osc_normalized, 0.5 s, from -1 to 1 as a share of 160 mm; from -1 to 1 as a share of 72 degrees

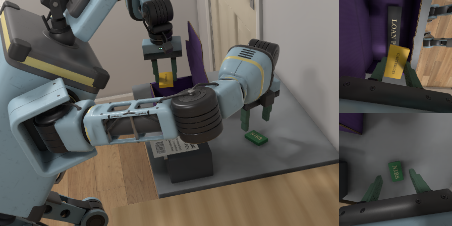R 590 -225 61, -5 14 -99, 96 27 -1, 65. L 429 41 116, 0 1 -100, -95 32 0, 41. Base. Camera 50 -1361 854, 22 83 -51, 94 -32 -11

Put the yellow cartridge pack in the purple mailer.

[0.000, 0.000, 0.000, 0.000, 0.000, 0.000, -0.17, 0.034, -0.086, -0.074, -0.004, 0.005, 0.113, 0.31, 0.000, 0.000, 0.000]
